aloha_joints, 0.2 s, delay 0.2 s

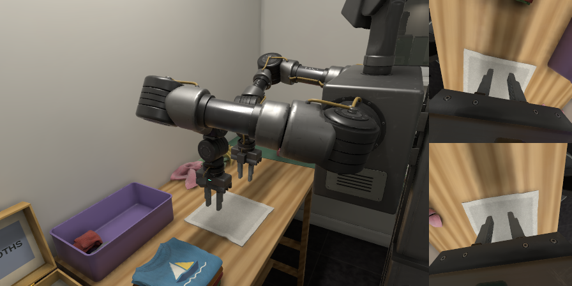R joints 99 9 -117 111 -64 -2 100, 450 -85 120, 4 0 -100, -100 1 -4, 32. L joints 101 17 -120 115 -62 -4 95, 452 138 121, 4 0 -100, 100 -1 4, 32. Torso joints 757. Base. Camera -8 794 662, 52 -77 -37, -83 -55 -4
[1.761, 0.291, -2.094, 2.009, -1.076, -0.066, 1.651, 0.29, 1.732, 0.162, -2.035, 1.931, -1.114, -0.035, 1.742, 0.29, 0.757, 0.000, 0.000, 0.000]

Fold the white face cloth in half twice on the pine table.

[1.668, 0.205, -2.164, 1.562, -1.001, 0.114, 1.340, 0.33, 1.636, 0.129, -2.104, 1.515, -1.055, 0.116, 1.410, 0.33, 0.757, 0.000, 0.000, 0.000]
